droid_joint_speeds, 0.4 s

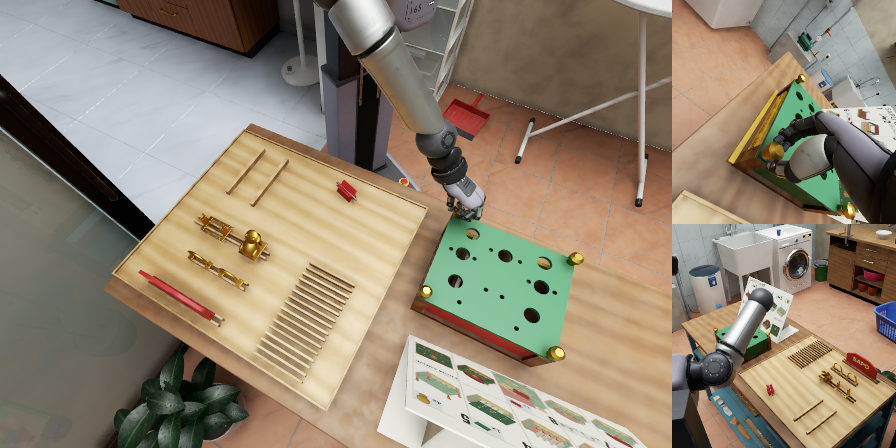R joints 126 36 17 104 56 8 -108, 532 -173 120, -1 1 -100, 92 38 -1, 18, tips 10 23 104, 20 54 105, 5 52 105, -9 35 49. Torso joints 826. Base. Camera 725 -581 748, -43 23 -88, 51 86 -3

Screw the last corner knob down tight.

[-0.29, -0.33, 0.46, -0.05, 0.37, 1.52, 1.61, 0.96, 0.000, 0.000, 0.000, 0.000, 0.000, 0.000, 0.000, 0.000, 0.000, 0.000, 0.002, -0.004, 0.001, 0.000, 0.000, 0.000]
